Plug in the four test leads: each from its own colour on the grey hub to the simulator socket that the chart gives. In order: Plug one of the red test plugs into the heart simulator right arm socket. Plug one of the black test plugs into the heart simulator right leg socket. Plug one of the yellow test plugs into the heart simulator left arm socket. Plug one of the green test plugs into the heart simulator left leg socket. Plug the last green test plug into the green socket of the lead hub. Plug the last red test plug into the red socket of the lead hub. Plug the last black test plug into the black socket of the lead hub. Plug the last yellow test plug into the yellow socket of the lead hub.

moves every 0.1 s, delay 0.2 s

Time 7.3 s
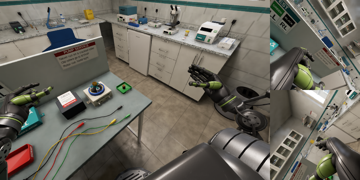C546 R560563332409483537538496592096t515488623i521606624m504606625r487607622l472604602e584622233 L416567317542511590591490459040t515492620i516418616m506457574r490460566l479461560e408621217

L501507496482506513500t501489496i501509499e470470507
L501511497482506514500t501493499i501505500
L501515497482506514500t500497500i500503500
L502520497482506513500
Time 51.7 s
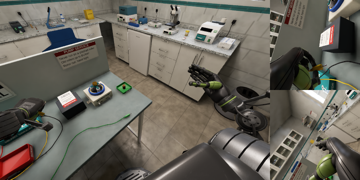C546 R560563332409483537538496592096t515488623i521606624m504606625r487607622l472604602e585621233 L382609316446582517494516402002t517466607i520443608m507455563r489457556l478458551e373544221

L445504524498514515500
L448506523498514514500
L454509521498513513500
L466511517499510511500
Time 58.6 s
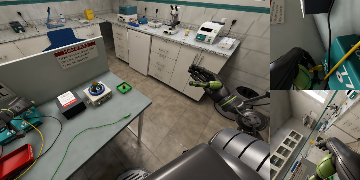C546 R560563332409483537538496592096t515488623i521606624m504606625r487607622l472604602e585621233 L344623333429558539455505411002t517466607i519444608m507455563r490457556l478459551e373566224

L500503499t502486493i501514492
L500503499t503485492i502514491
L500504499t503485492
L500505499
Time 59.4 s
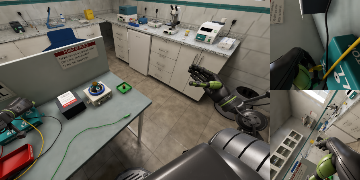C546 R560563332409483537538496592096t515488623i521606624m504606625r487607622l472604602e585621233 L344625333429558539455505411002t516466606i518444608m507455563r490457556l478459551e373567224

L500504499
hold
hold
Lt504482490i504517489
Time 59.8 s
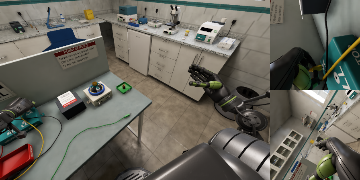C546 R560563332409483537538496592096t515488623i521606624m504606625r487607622l472604602e585621233 L344625333429558539455505411002t516466606i518444608m507455563r490457556l478459551e373567224

Lt505475483i506523482
L500505499t505474482i506524481
hold
L500505499t505473481
L500506499
L500507499
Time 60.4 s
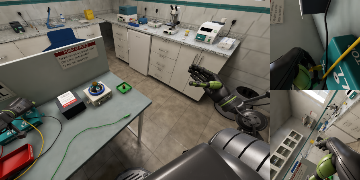C546 R560563332409483537538496592096t515488623i521606624m504606625r487607622l472604602e585621233 L344625333429558539455505411002t516465606i518443608m507455563r490457556l478459551e373567224

L499509498i506526480
L499511497
L499513497
L498514497
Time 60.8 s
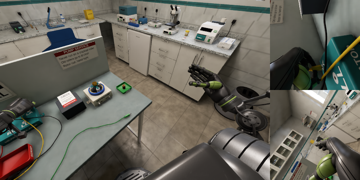C546 R560563332409483537538496592096t515488623i521606624m504606625r487607622l472604602e585622233 L344625333429558540455505411001t515465606i518443609m507455563r490457556l478459551e373568224

L498516496
hold
hold
L500508498
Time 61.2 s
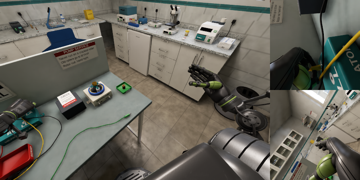C546 R560563332409483537538496592096t515488623i521606624m504606625r487607622l472604602e585622233 L343627333429558540455506411001t514464606i518443609m507455563r490457556l478459551e373571224

L500504499
L500500499
L500497499
L500497499
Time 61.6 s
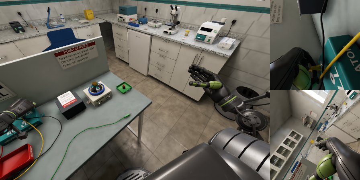C546 R560563332409483537538496592096t515488623i521606624m504606625r487607622l472604602e585621233 L344626333429559539455505411001t515464606i518443609m507455563r490457556l478459551e374570223

hold
L501497499
hold
hold
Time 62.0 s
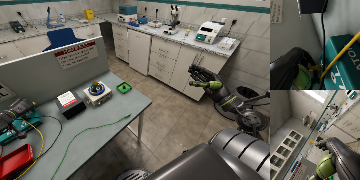C546 R560563332409483537538496592096t515488623i521606624m504606625r487607622l472604602e585621233 L344626332429559539455505411001t516464606i518443609m507455563r490457556l478459551e374569223

L501498499
hold
hold
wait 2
Lt505476484i506525482m500500499l500499500
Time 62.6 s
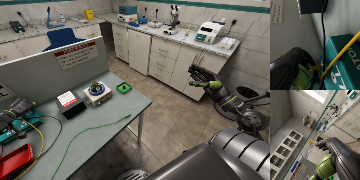C546 R560563332409483537538496592096t515488623i521606624m504606625r487607622l472604602e585621233 L344626333429558539455505411001t516464606i518443609m507455563r490457556l478459551e374569223

Lt504480487i505521485m500500498r500499499l500499499
Lt503484491i504518489m500499498r500499498
Lt503486493i503515491m500500499
Lt502489494i502512492m500501501r500500501l500501501
Lt502498497i501501496m500501505r500501504l501502503
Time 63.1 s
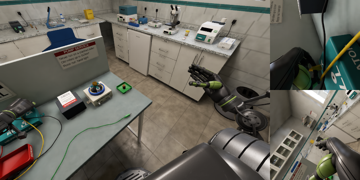C546 R560563332409483537538496592096t515488623i521606624m504606625r487607622l472604602e585621233 L344626333429559539455505411001t516465607i518443609m507454561r490456555l478458550e374569223

Lt501506500i497493498m500503509r500503507l501503505
Lt500509501i493490498m499501511r500503509l501502508
Lt500510503i496490500m499501508
Lt500507500i498495500m500499504r500500504
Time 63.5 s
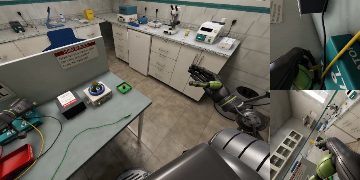C546 R560563332409483537538496592096t515488623i521606624m504606625r487607622l472604602e585621233 L344626333429559539455505411005t518468606i520439607m507457568r490459560l478460554e374569223

Lm500499502r500500502l500500502
hold
Lt500500499
Lt500499499m500500501
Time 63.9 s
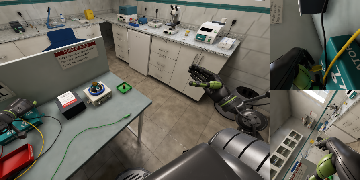C546 R560563332409483537538496592096t515488623i521606624m504606625r487607622l472604602e585621233 L344626333429559539455504411017t517477607i517432607m506457574r490460566l478461559e374569223

Lt500498500
hold
L505495498
L511489496500500499500t500499500
L520484494500499498500
L529481492500497496500
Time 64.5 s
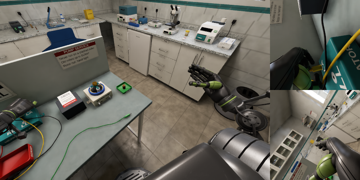C546 R560563332409483537538496592096t515488623i521606624m504606625r487607622l472604602e585621233 L345625332429559539455504411016t517475606i517432607m506457575r490460566l478461560e374569223

L541479492500495493500
L550479494499493490500
L558481496499491487500
L561485497499490485500
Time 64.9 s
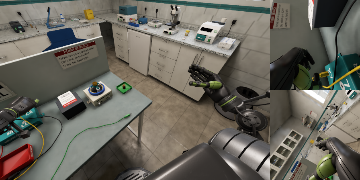C546 R560563332409483537538496592096t515488623i521606624m504606625r487607622l472604602e585621233 L357618329431563536459507409015t517474606i517432607m506456575r490460566l478461560e373566218

L563488498499489484500
L563490500499488484500
L562493500499488483500
L562494500499488483500
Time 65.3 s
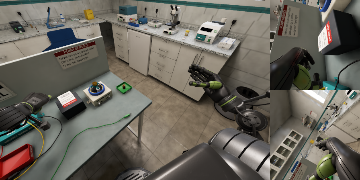C546 R560563332409483537538496592096t515488623i521606624m504606625r487607622l472604602e585621233 L383612327442577526475514404015t517474606i517432607m506456575r490460566l478461560e373566223

L561496499499488484500
L562498499499488484500
L561501499500488484500
L561503499500488483500
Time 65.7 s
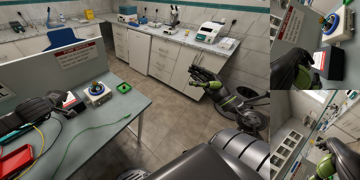C546 R560563332409483537539496592096t515488623i521606624m504606625r487607622l472604602e585621233 L411610327459590516496516401015t517474606i517432607m506456575r490460566l478461560e378569238

L561506499499489483500
L561508499499489484500
L560511499500488484500
L560513498500488483500e534511529
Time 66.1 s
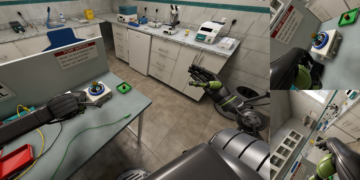C546 R560563332409483537539496592096t515488623i521606624m504606625r487607622l472604602e585621233 L439612327481598510518514402015t517474606i517432607m506456575r490460566l478461560e389575254

L557516498499489484500e531501527
L553517498500490485500e529497524
L543518498500492488500e525501517
L530516498500494491500e520509509
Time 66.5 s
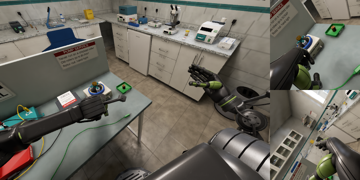C546 R560563332409483537539496592096t515488623i521606624m504606625r487607622l472604602e585621232 L465618326503600508537506407015t517474606i517432607m506456575r490460566l478461560e403580267

L516510498500496494500e512508504
L506504499e505505501
hold
hold
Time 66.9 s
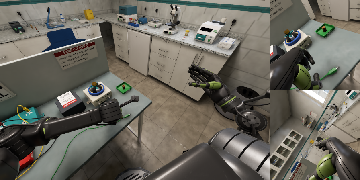C546 R559563332409483537538496592096t515488623i521606624m504606625r487607622l472604602e584622232 L480625326516598509546500411015t517474606i517432607m506456575r490460566l478461560e411583272

L503508500500498500500
L508517501500497500500e510502505
L511524502500496500500e515500508
L511526503501496500500
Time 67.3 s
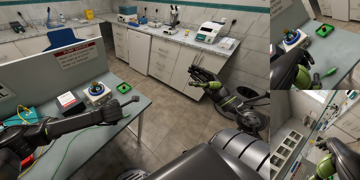C546 R559563332409483537538496592096t515488623i521606624m504606625r487607622l472604602e584622232 L481625326517598509546500411015t517474606i517432607m506456575r490460566l478461560e413584273

L510525502500496500500
L507521501500497500500
L505516500
L503512499
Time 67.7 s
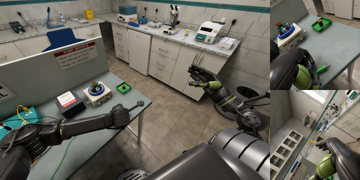C546 R559563332409483537539496592096t515488623i521606624m504606625r487607622l472604602e584622232 L486638327516598510552500415015t517474606i517432607m506456575r490460566l478461560e419586275

L501506499
Lt501496502i500504501
hold
Li500504501
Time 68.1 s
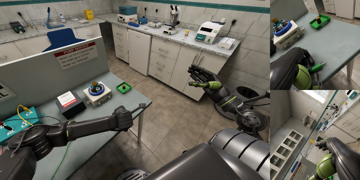C546 R559563332409483537538496592096t515488623i521606624m504606625r487607622l472604602e584622233 L488642328516598511553500415014t517473605i517432607m506456575r490460566l478461560e421588275

Lt501498501i501504500
Lt501498501i501505500
Lt500498501
Lt500497501i500504501
